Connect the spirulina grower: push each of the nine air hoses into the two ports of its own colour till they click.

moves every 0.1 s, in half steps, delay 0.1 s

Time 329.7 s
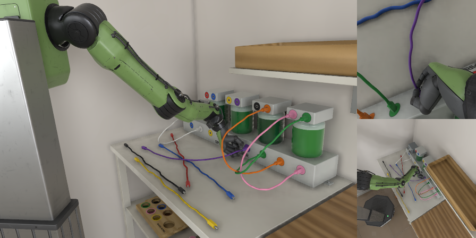C517 R555620508586536464476591534000t519536605i519555607m506543572r490540564e483554465

R525494519504500500500m500500497r500500497
R528492520m500500497
R527492520m500500497r500500497
R526490521504498500500
Rm500500497r500501497
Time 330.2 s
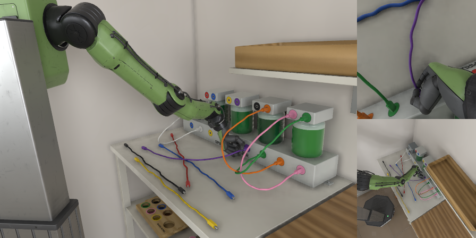C517 R556621509585537464475590535000t519536605i519555607m506544568r490540560e484552469

hold
Rm500500497r500501498
R524490521
R513492512503500499500
R502494501499500497500m500501499r500501499
R497496497
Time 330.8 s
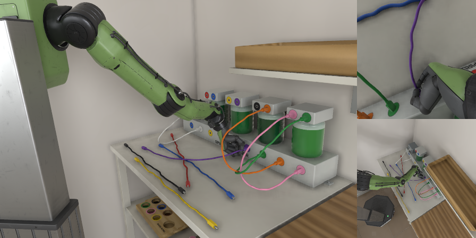C517 R556620509586537464475591534000t519536605i519555607m506544564r490542557e484553468

R494498493
hold
Rt500507497m500501499r500501500
R498498499t501508496
R500498500i502492495
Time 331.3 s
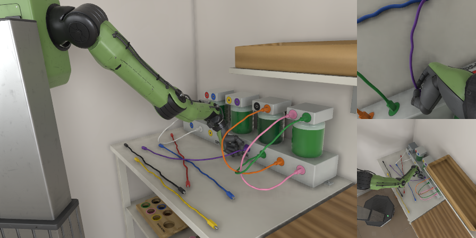C517 R556620509586536464476591534000t518536606i519554608m506545563r490543556e484554465

R500498500t500504498i501497497m500499503r500499502
Rt500496501i499506499m500499506r500499505
R500500500t499491501i498512500m500498508r500497509
Rt499490501i498512500m500500506
Ri499507500m500501504r500499505
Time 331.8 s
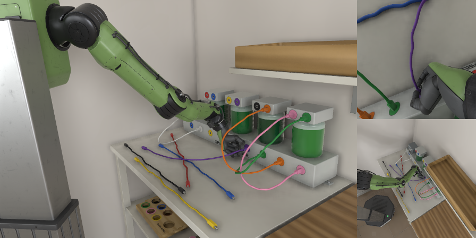C517 R556620508586536464476591534007t517531607i518563608m506543569r490541563e484554466

Rt500498500m500500504
hold
R498498499501500498500
R497492503
R493484506
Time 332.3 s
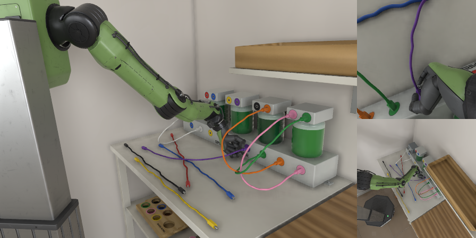C517 R556620508586536464476591534013t517527607i517567607m506543574r490540566e484554465

R485472511
R477464514
R468458515501502498500
R460458514503506499500
R448464511504508500500
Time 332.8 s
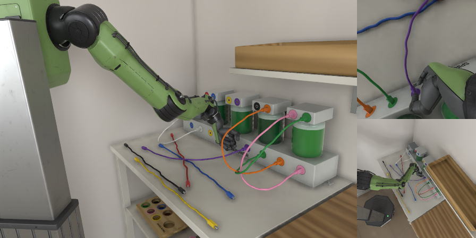C517 R550612512586535463478591535013t517527607i517567607m506543574r490540566e483555462

R439474507506512502500
R430488501509514504500
R420498499514518503500
R410506497517520505500
R404512497518522508500
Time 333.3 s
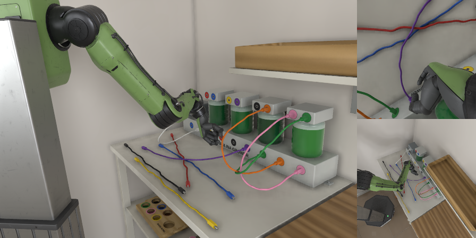C517 R531608513580541456480587546013t517527607i517567607m506543574r490540566e480559458

R395520498524524510500
R390524500528526511500
R387522501531530513500
R386516503534532516500
R387514507538536518500
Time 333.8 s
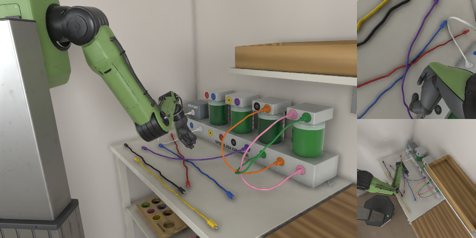C517 R502613512563561452486570570013t517527607i517567607m506543574r490540566e469567450

R390512509542540519500
R400508513543542522500
R409508516543542522500
R419508523542542524500
R426508528541542526500
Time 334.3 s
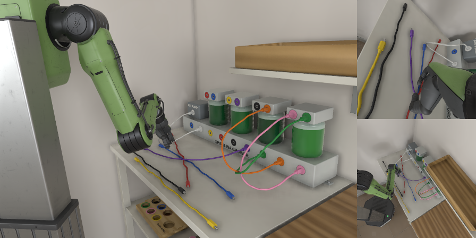C517 R474617516533587463506537593013t517527607i517567607m506543574r490540566e456572441

R433508535541542528500
R443510539538542529500
R449510546537542531500
R453510552538542533500
R459508557537540535500
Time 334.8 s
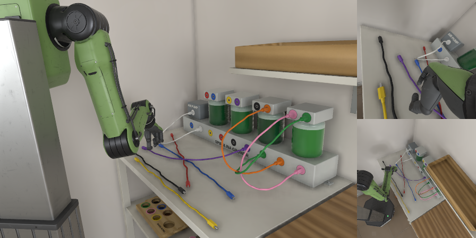C517 R459619526501599487534511593013t517527607i517567607m506543574r490540566e446575436

R465508559536540534500
R471506559534538533500
R474502557532534533500
R478500547527528529500
R485498535521520522500
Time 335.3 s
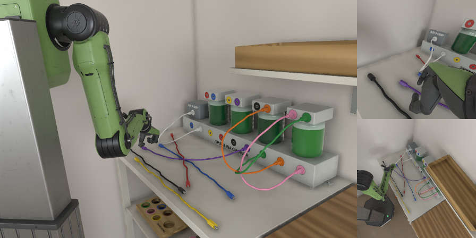C517 R448621544470592526565499576013t517527607i517567607m506543574r490540566e440576438

R492498518512510512500
R498498506
hold
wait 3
R500502500
hold
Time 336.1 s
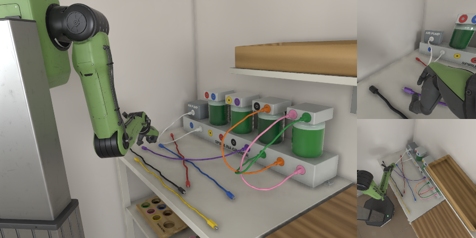C517 R446620548466587535570499571013t517527607i517567607m506543574r490540566e438576439

hold
hold
R496516520499500502500
R493534538
R490546539499498502500
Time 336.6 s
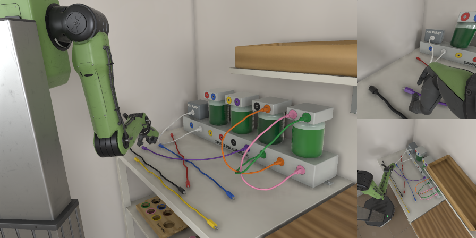C517 R446623550465587535570499571013t517527607i517567607m506543574r490540566e438576441

R492550529
R496538516
R498520504t500504499i500496500
R501510498t500505499
Ri500495501
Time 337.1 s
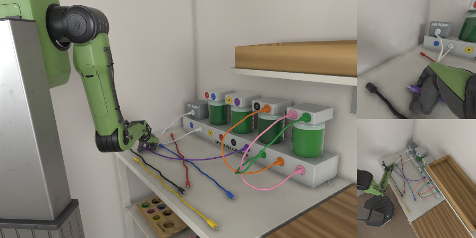C517 R444632556464587534569500572011t517529606i517565608m506543574r490540566e436576449

Rt500502500i500495500
Ri500495500
R500502500t500502500i501494499
Rt500499500i500499500
Rt501506497i501493496m500500499r500500499
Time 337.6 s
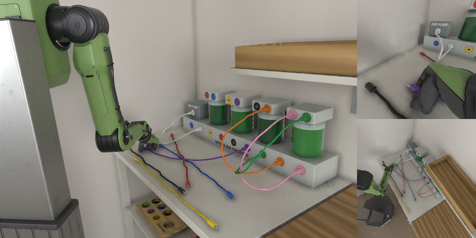C517 R445632556464587535569500572005t517531606i518559608m506543574r490540566e436576449

Rt502514493i503487492m500500497r500500497
Rt502518491i504483490
Rm500500497r500500497
Rm500500497r500500497
Rt502517491m500500497r500500497
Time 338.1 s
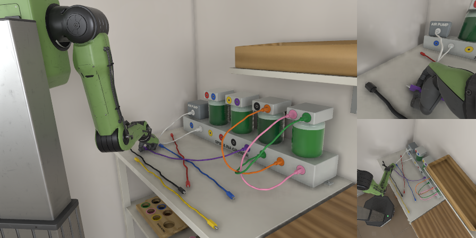C517 R445632556464587534569500572002t517534606i519557607m506543570r490540562e436576449

R500498500t503519489i504482489m500500497r500500497
R500488500t504523485i505478485m500500497r500501497
R503472499t504524484i505478484m500500497
R511454494502504501500t504525483i506477483m500500497r500501498
R524444484502508501500r500501498
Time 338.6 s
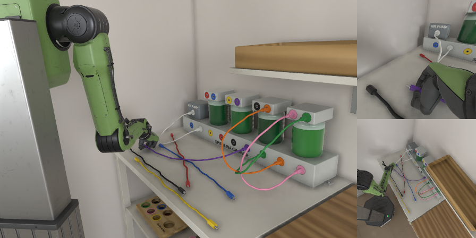C517 R445628556464587535569500572001t517534606i519557607m506544566r490541558e436576448

R542436472502512501500m500501498
R555434462501516503500
R555430456500520504500
R551428456501524509500
R543428459502532516500
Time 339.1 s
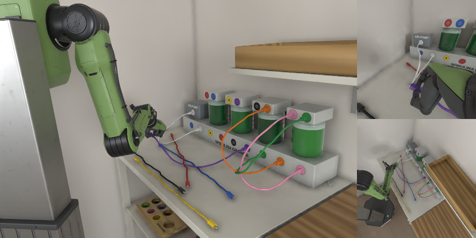C517 R457611547467585540579501561001t518535606i518557608m506545563r490542556e446575439

R539434464501538520500
R548454463496542520500
R558474459491544516500i506476481r500501499
R571488454488548512500
R580492453487552510500
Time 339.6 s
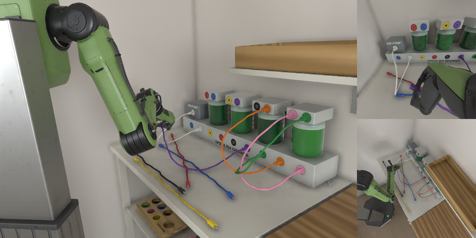C517 R471598536471582550594516528001t519535606i518557608m506545563r490543556e460571432

R584492459491554507500
R583490467494554504500
R583486472495554502500
R584484474496556500500
R586478479497556497500t501522486i505478483m500501499
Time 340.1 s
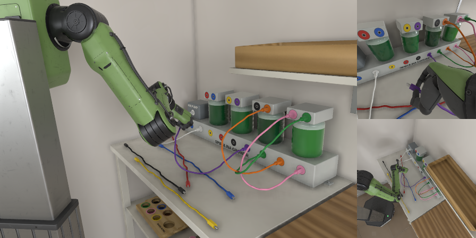C517 R493596526492584553595522479001t519535606i518557608m506545563r490543555e474564432

R589472485496554494500t502524483i506476480
R591468490496552494500
R591464494496552494500t502522485i506477482
R590458498496548494500t501520487i505479484
R589452500496544494500t500516490i504482487
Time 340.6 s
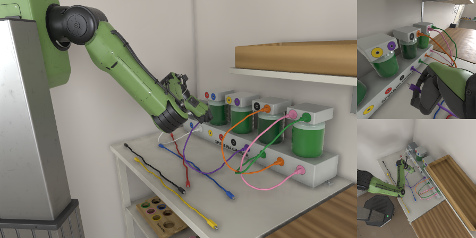C517 R518588524521585548575517436002t518535606i518557608m506546562r490543555e484558443

R588448502496540494500t500515491i504483488
R585448503497536497500t500511494i503486491
R575460507495528502500
R560474512495518507500t500512493i503485490
R541486515498510506500t501515491i504483488
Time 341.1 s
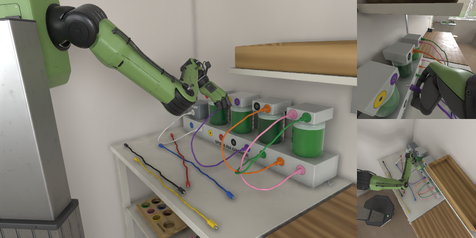C517 R540576525535587535551513415002t517534606i518557608m506546562r490543555e491549459

R530494512500504504500t502518490i504481486
R515498506t502520488i504479484
Rt501516491i504482487
Rt501512494i503486490m500500499
Rt501511495i503487491
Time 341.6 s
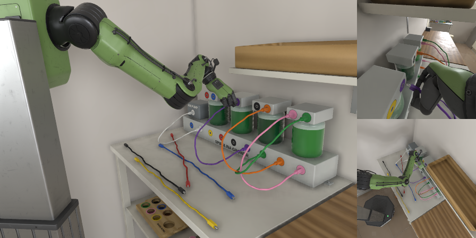C517 R545575527534588533548514413002t517534606i519557608m506546562r490543555e492546466

Rm500499500
Rm500500501
R502500501494494504500
R507498505484486513500
R508498508483484515500
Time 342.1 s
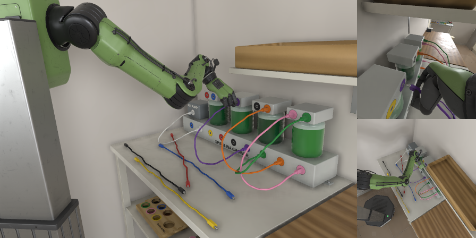C517 R546575527531590532550513414002t517534606i518557608m506545562r490543555e492546466

R506498507490490509500
R505500504
R506498502
R507498503502500501500
R507500503
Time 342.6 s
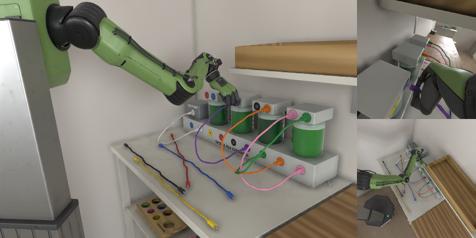C517 R547575528524593528555511417002t517534606i518557608m506545563r490543555e492543470

R505500504
Rt501514493i504484489
Rt501516491i504482487
Rt502519489i505480484
Rt502521487i505478482
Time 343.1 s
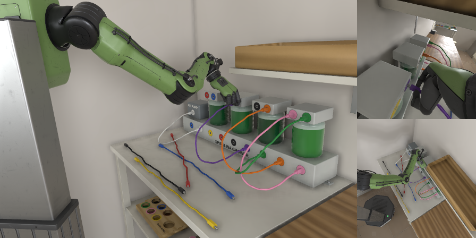C517 R548575528523593528554511417002t517534606i518557608m506545563r490543555e492543471

Rt503523485i506476480
Rt503524484i506476479
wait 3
R503498503t503523486i506477481
R505496504t502519489i505479484
Rt501517491i504481486
R505494504t501515492i504483487
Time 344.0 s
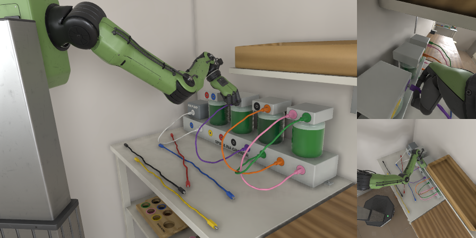C517 R548575529523593528554511417002t517534607i518557608m506545563r490543555e492543471

Rt502514493i504484488
R503496503t502513494
Rt502512494i503485489
hold
hold
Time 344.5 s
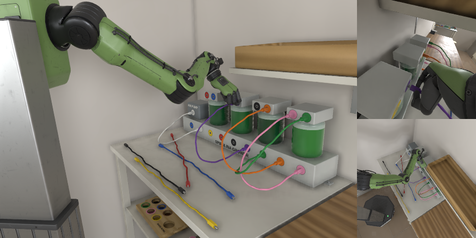C517 R548575529523593528554511417002t516534607i519558608m506545563r490543555e492542471

R506496507503500499500t503520488i504479483m500499501r500500501
R512496514t505524485i505476479
R515494517504500502500t505525484
R517496518m500500499
R519498517504498500500
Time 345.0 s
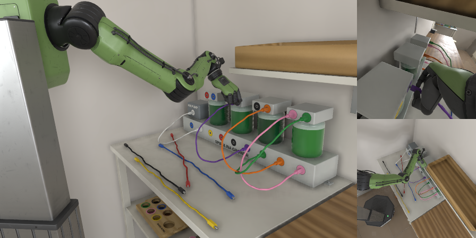C517 R549574529522593528553513416001t515535606i518558608m506544563r490543556e492541472

R520498519504498500500t507525483i506476481r500500499
R518498518
hold
hold
hold
R505500504499498497500
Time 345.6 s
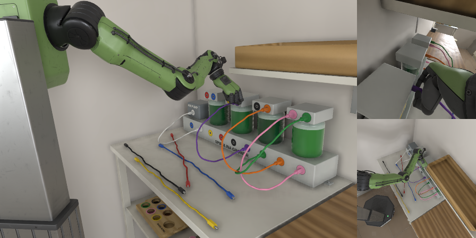C517 R551574531522593530553514417001t513535606i518559609m507545562r490543555e493540474

R499500497
R493500495496498498500
R490500494
hold
hold
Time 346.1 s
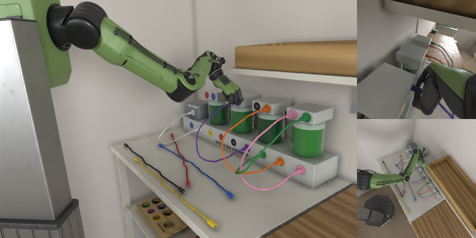C517 R550574530523593529554512417001t514535606i518558609m507545562r490543555e493541472

R494498498
R496498498t504519487i504480486
Rt501507496i501492496
R498498499t500499500i500501500
Rt500498500i500502500
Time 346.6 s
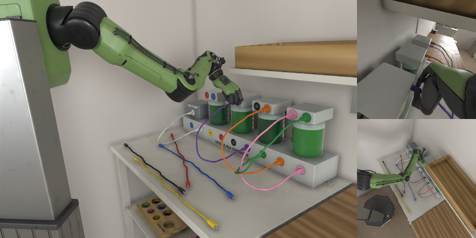C517 R550574530523593529555512417001t515535606i518558609m507545562r490543555e493541472

Rt500496501i500504500
Rt500495500i499504500
Rt501493501i499508499m500499505r500498504
Rt502496500i499506499m500499506r500497506
Rm500500506r500498508
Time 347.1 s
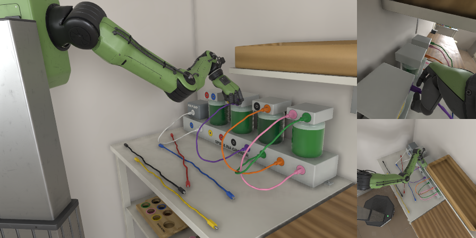C517 R550574530523593529555512417010t515529607i517564609m507544563r490543556e493541472

Rt501500499m500500506
R498498499m500500506r500500504
R495488496501500498500
R492478492500500496500r500500502
R486474486499496491500
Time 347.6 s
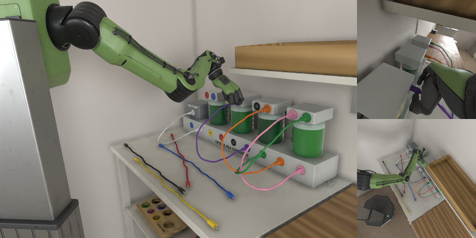C517 R550573530523593529555512417014t517527606i517568608m507543574r490540565e493541472

R477476482499492487500
R458490472499484482500
R439504460499478480500
R423512446496468479500
R418510438493462480500
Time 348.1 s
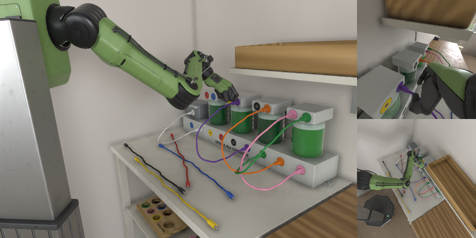C517 R541569523532589531564503423014t517527606i517568608m507544574r490540566e494546458

R433512438485462485500
R454518440477468493500
R471542438468478500500
R481566431461486506500
R479582431460490512500
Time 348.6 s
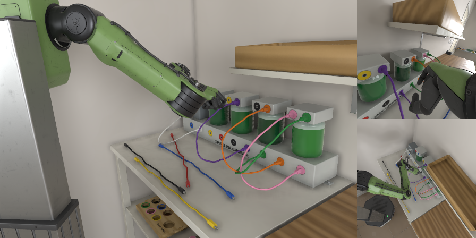C517 R526575506533590527583485447014t517527606i517568608m507544574r490540566e497545434

R471588434465494518500
R460588440467496521500
R453586442469494524500
R452582437469494524500
R456576428469494522500
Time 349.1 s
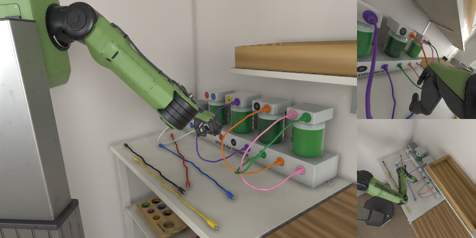C517 R517598488517599498590484459014t517527606i517568608m507544574r490540566e489551425

R463566417466494520500
R472556411463492517500
R486550403458492517500
R496542399455490516500
R507534399454490518500
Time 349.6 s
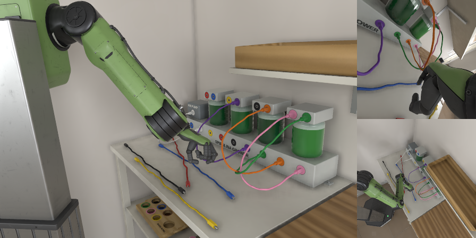C517 R508615464501594466595488470014t517527606i517568608m507544574r490540566e482554416

R516528405455492516500
R518520421462494514500
R514512439469496511500
R507504466482498506500
R503500488495498502500
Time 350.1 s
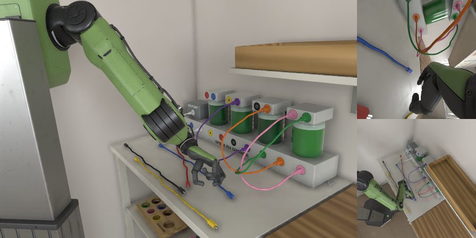C517 R511621440492574434598492480014t517527606i517568608m507544574r490541566e481553411

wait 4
R499500502
hold
R499498502
hold
hold
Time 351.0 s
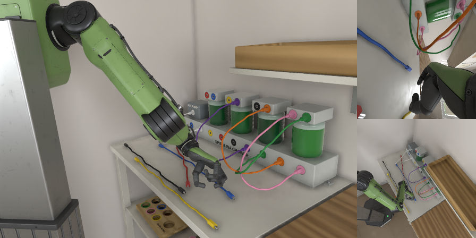C517 R511621438492573432598493481014t517527606i517568608m507544574r490541566e481553411

hold
R500496500
R500482500e499484502
R500464500e499466502
R500452500e500454500
R498452499e500454500
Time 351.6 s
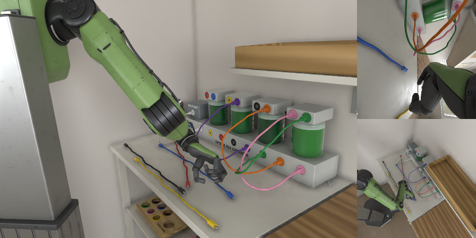C517 R511615439492573432598493481014t517527606i517568608m507544574r490541566e481549411

R501458498e499458502
R501474498e499472502
R500490500
hold
hold
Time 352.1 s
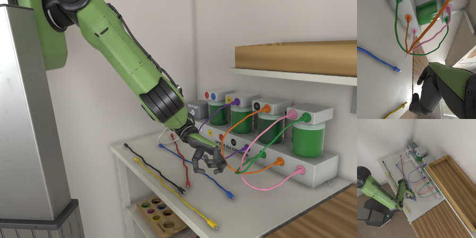C517 R511608438492573432598493481014t517527606i517568608m507544574r490540566e481540411

hold
hold
B495500500
B485500499
B472500498
B460500497
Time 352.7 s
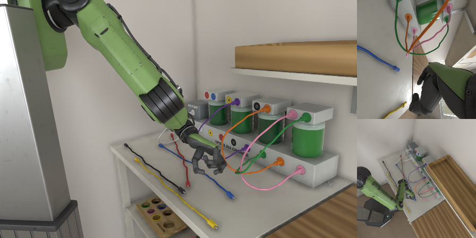C517 R511608437492572431598493481014t517527606i517568608m507544574r490541566e481540408

B449500496
B442500495
B437500495
B435500495
B436500496
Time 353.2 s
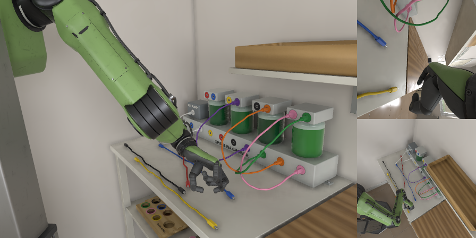C517 R507608408492573432598493480014t517527606i517568608m507544574r490541566e477540380

B439500496
B445500496
B454500496
B464500497
B476500498
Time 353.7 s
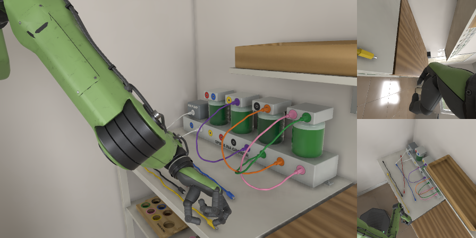C517 R503608375491573432597493479014t517527606i517568608m507544574r490541566e472540348

B489500499
B502500507
B513501521
B523501539
R501500509 B532502552
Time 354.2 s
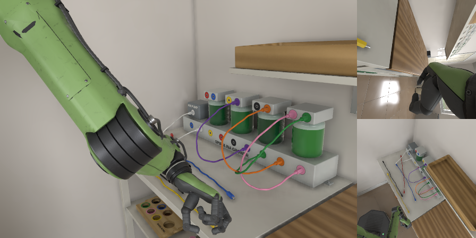C517 R502608373492573432598493480014t517527606i517568608m507544574r490541566e472540346

B539502563
R499498506 B543503569
B544503571
B542503568
B538503561
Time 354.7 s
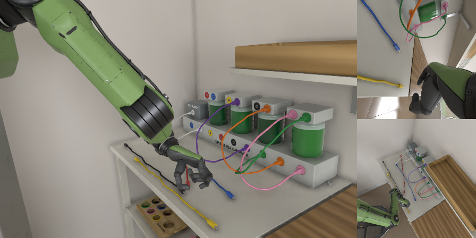C517 R498608423507573432600493503014t517527606i517568608m507544574r490541566e474540389

B532502551
B523501536
R500500494 B513501519
hold
R501500490
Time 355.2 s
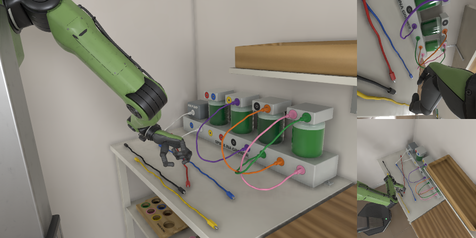C517 R487608457519572434598493520014t517527606i517568608m507544574r490541566e470540419

hold
hold
R499500504
hold
hold
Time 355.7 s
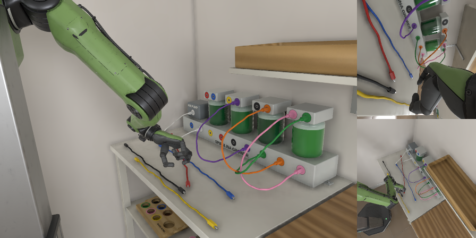C517 R487608456519573434598493520014t517527606i517568608m507544574r490541566e470540419

hold
R513514501494510497500 B500500500
R523526506490520496500
R526530514487526496500
R527528518487526496500
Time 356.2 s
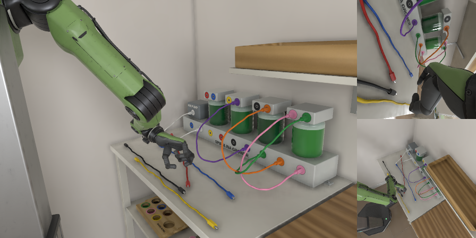C517 R490611456515570430599492513014t517527606i517568608m507544574r490541566e468543423

R523522520489526497500
R516514518493522499500
R509504511496512499500
hold
R500498500
